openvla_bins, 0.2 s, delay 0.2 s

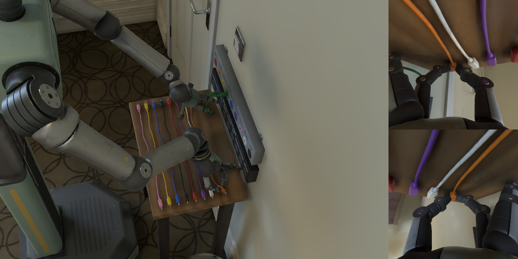R 96 209 1734, 41 77 48, 62 -62 47, 6, tips 0 -13 144, 23 97 134, 0 11 146, -23 98 133. L -6 -125 1964, 19 4 98, -92 -34 20, 6, tips 0 13 144, 23 -98 133, 0 -11 145, -23 -98 133. Base. Camera 1551, 4 -58 -82

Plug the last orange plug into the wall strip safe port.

127 126 130 128 128 128 0 128 131 126 128 127 129 128 123 124 128 125 130 129 130 127 128 128 128 0 128 128 128 128 131 130 128 129 127 128 130 129 128 128 128
